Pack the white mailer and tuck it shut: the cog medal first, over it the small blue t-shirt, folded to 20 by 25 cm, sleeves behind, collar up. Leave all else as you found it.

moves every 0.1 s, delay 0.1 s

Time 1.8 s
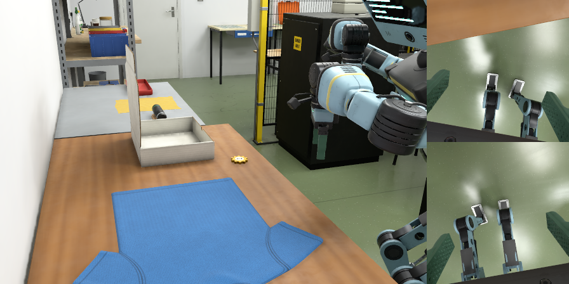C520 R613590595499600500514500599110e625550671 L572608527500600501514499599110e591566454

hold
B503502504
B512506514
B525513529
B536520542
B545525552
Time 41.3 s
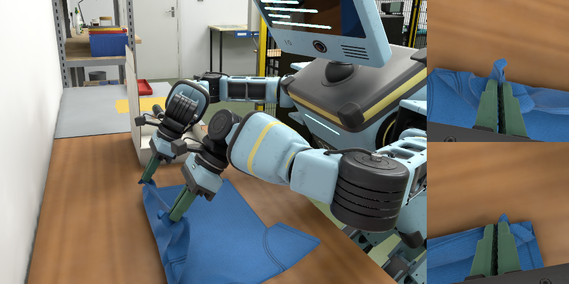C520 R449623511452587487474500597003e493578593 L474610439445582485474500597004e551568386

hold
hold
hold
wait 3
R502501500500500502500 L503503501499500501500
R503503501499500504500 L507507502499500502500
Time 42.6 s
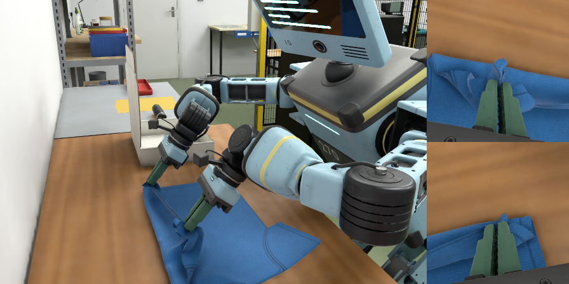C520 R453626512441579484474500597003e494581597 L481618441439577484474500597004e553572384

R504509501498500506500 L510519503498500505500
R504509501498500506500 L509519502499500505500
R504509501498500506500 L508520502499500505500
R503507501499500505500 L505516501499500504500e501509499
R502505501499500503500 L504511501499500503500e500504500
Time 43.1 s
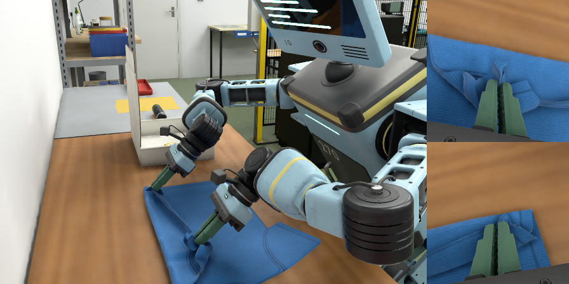C520 R455630512432571482474500597003e495585599 L486628442432571482474500597004e555579383

R501503501 L502505501
R501501500500500501500
L500501500
hold
hold
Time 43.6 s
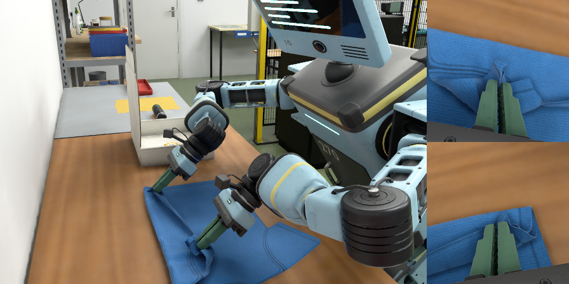C520 R455631512430569482474500597003e496587600 L487630443431570481474500597004e554580383

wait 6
R498501500 L498501499
R496501499 L495501498
R495501499 L492502498
R494501499 L490502498
R495501498 L492502498
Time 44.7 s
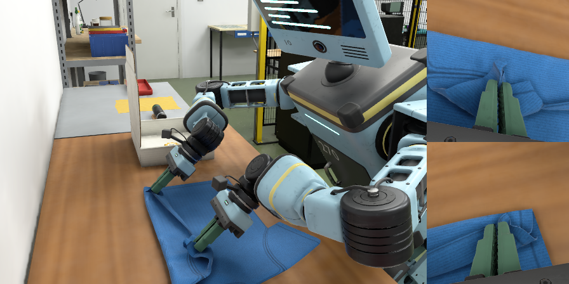C520 R454632512430569482475500597003e496587599 L485631442431570481474500597004e554581383

R496501498 L494501498
hold
hold
hold
hold
R500500500500500500514 L500500500500500500513
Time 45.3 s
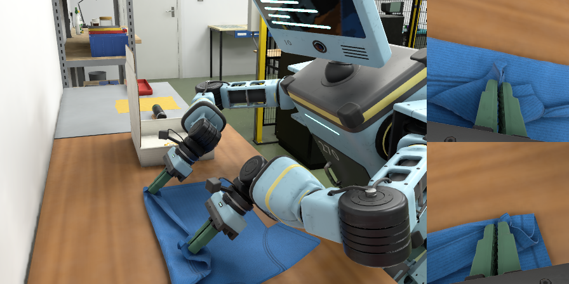C520 R452632511430569482474500597003e495587599 L482631441431570481474500597004e554581383

hold
hold
hold
R500500500500500500518 L500500500500500500518
hold
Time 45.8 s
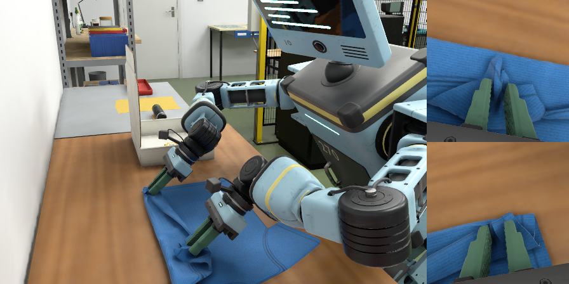C520 R452632511430569482474500597024e495587599 L482631441431570481474500597024e554581383

hold
hold
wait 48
R500493500501500497504 L500493500501500498504
R501485500502500494510 L500485500501500494510
R502476501502500491500 L502476500502500491500
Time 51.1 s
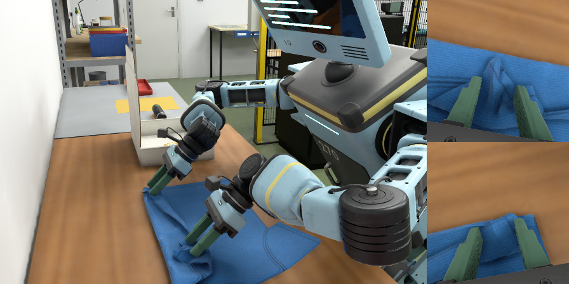C520 R452630511432571482475500597045e495586598 L482629441432571482474500597045e554580383

R505471502503500488500 L505471501503500488504
R509468503504500486500 L509468503504500486500
R515469503504500486500e498476494 L512470504504500486504
R520471505504500487500e499478496 L516472506503500487500
R524474506504500487500e500481497 L519475507503499487500
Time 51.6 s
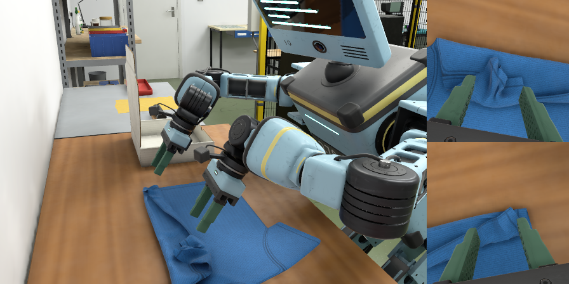C520 R458614513451586487474500597045e494575597 L487614443450586487474500597053e554569384

R527476507504500487500 L522478508503499487500
R530478508504500487500 L524479509504500487500
R533483508504500488500 L525484509504500488500
R533486509503501489500 L526486509503500489500
R534489510503501490500 L527489509502500490500e501489502
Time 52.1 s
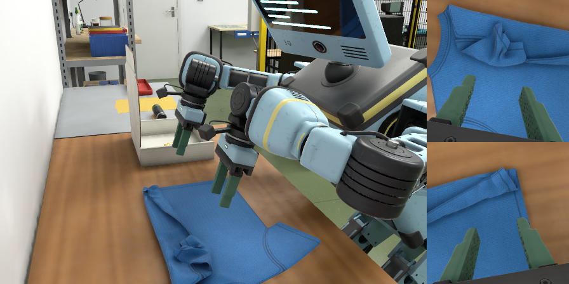C520 R474603516471596492474500597045e495567596 L500603447471596493474500597053e553562385

R535490510503500491500 L527491510502499490500
R536492510503500491500 L528492510502499491500
R534495510502500492500 L527494509502500492500
R528498508502500493500 L523497507502500494500
R521499506501500495500e502496503 L516499505501500495500
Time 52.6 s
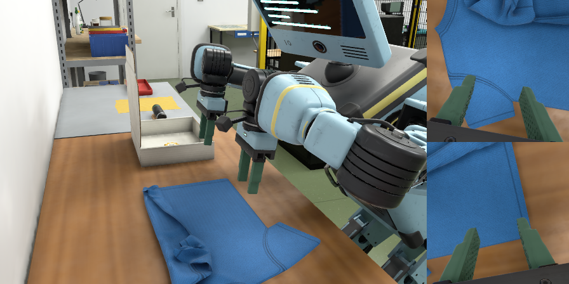C520 R492598522487599496474500597045e496564598 L514599452487599496474500597053e554558386

R511500503501501497500 L508500503501500497500
hold
R500501500 L500500500
hold
hold
hold
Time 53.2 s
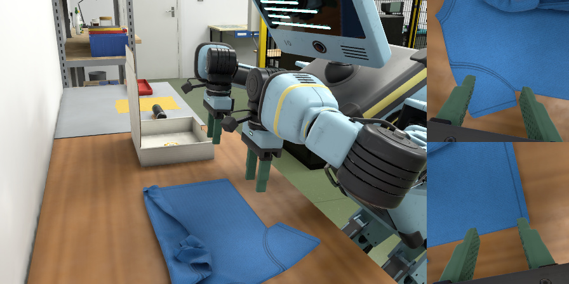C520 R497598523490600498475500597045e496563599 L518598453490600497474500597053e554558386

R493503497500500499500 L493503498500500499500
R486506494 L485506496501500498492
R478510491501499497500 L476510494501500496500
R472512489501500496500 L470513492501500495495e491508505
R469514489501500496500 L468514491501500495500e490506507
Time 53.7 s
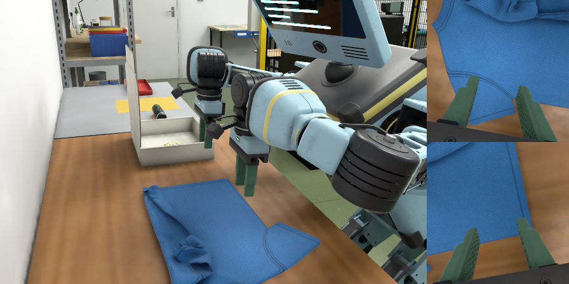C520 R489601520494600498474500597045e495565597 L510601451495600499474500597040e552560387

R469514488501500497500 L468514491501500496495
R469515488501500497500 L468514491501500496500
R469515487501500497500 L468514491502500495496
R469515487501500497500 L468514491502500495500
R469514487501500497500 L468515491501500495500
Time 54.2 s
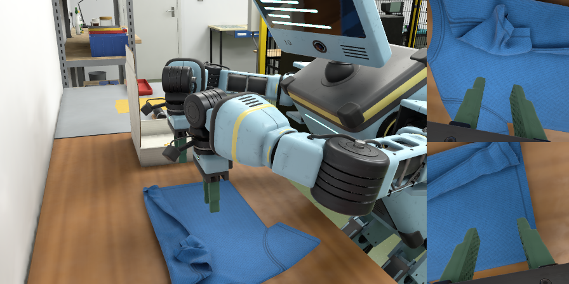C520 R472609514501600501474500597045e492570588 L492609447505600502474500597031e545565392

R469514487501500497500 L469514491501500495500
R468514487500500497500 L469513491501500495496
R468512486500500497500 L469512491501500495500
R468511486501500498500 L468512492501500495500
R471514487501500498500 L471514492502500494500
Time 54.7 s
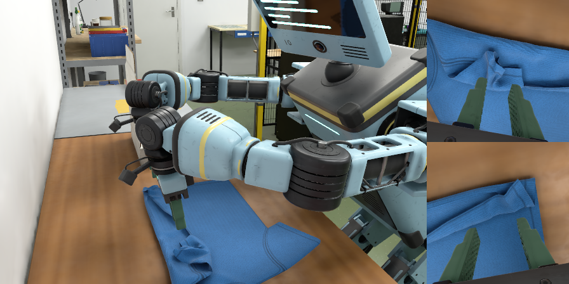C520 R455617507509600502474500597045e490573573 L476617442516599504474500597027e536569403

R473517488501500498500 L474516493502500494500
R480524492 L482523495501500496500
R488531496500500500500 L489530497500500498497
R494530498 L494528499
R497523499 L498521500
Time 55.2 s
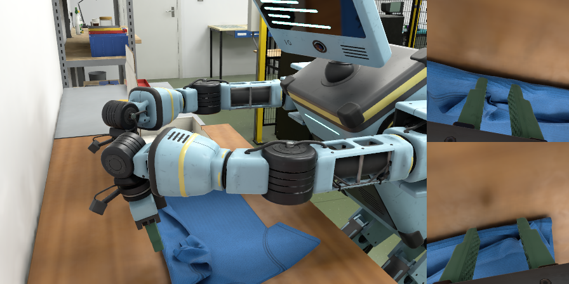C520 R445629503512599503474500597045e491577558 L466629439524597507474500597024e528575419

R499512499 L500512500
hold
hold
R500500500
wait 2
R504500502500500499500 L504500501500500499500
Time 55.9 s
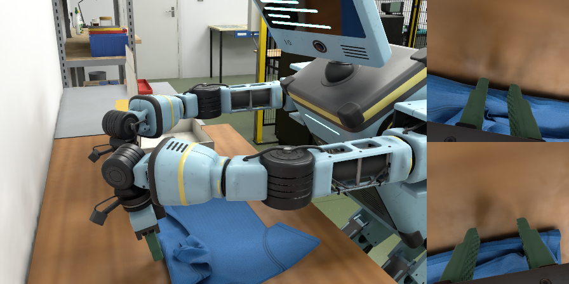C520 R444634502511599503474500597045e491580557 L465633439524597506474500597024e527578420

R508500503501500497500 L508501502500500498500
R512500505502500495500 L513501504501500497500
R515500505502500494500 L517501505501500497500
R516500506501500494500 L519501505501500498500
R516500506501500495500 L519501505
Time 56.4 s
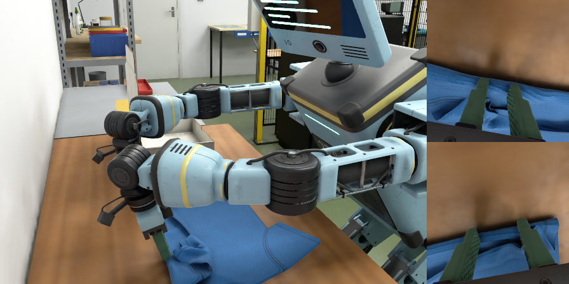C520 R449634504518598505474500597045e491581559 L471634441527596507474500597024e529579415

R515501505501500496500 L518501505
R514501505501500496500 L518501505e507498485
R514501505501500496500 L518501505
R513501505501500496500 L517501505500500499500
R510500503501500497500 L514500504
